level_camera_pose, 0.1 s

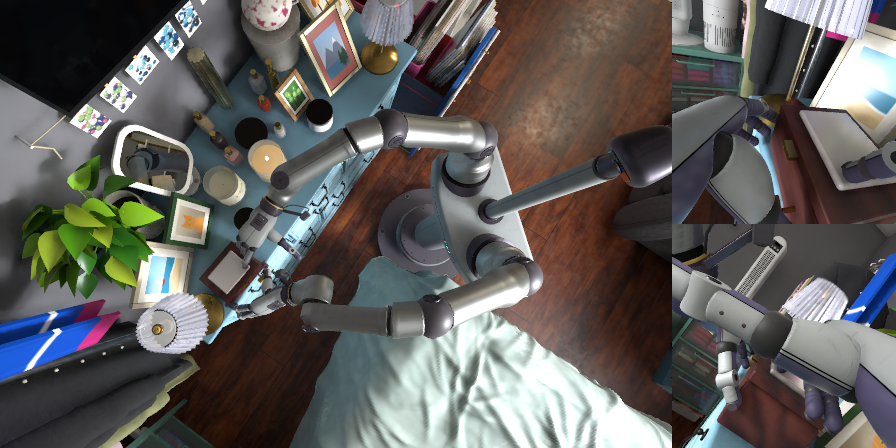R -242 1021 47, -36 80 -49, -45 -61 -66, 20, tips 136 22 46, 26 88 137, 6 28 83, -11 24 77. L -257 1062 -36, -60 65 47, 60 -2 80, 106, tips 17 23 129, 30 -130 128, 5 -124 131, -18 -121 130. Camera 1096, 0 99 13, 100 0 0
R440755262464580451455439434020t500500500i500500500m500500500r500500500 L436765241440565547560498580106t500500500i500500500m500500500r500500500

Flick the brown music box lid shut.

R440756262464580451455440434018t501500500i499495502r500501500 Lt500498501i499512505r500499500
